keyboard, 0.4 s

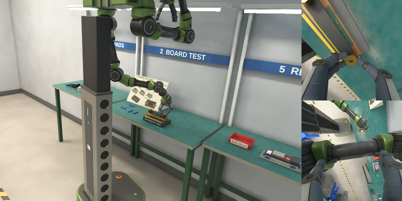R 95 -48 1478, 0 100 0, 79 0 62, 126, tips 0 -75 146, 12 74 147, -12 74 147. L 158 671 1679, -1 100 0, 98 1 20, 21, tips 0 20 145, 12 -18 146, -12 -19 146. Base. Camera 1572, 2 32 95, 100 -6 0

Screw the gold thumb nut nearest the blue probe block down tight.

L> x15 thumb 0 1 0 index 0 -1 0 middle 0 0 1
